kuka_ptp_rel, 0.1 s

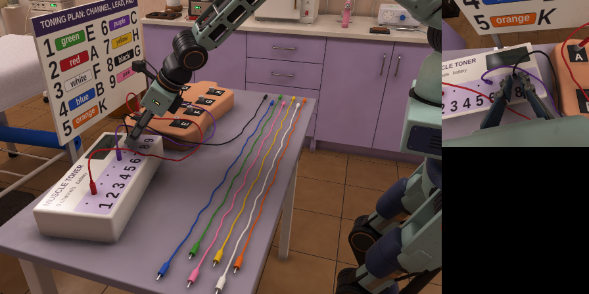R joints -30 53 -5 81 -24 13 31, 710 295 100, 56 12 -82, 31 -95 8, 20. Torso joints 387. Base. Camera 133 965 549, 38 -78 -49, -90 -44 -1

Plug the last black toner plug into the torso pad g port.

PTP_REL {A1 0.66, A2 -0.87, A3 0.72, A4 0.87, A5 0.12, A6 -0.12, A7 -0.39}
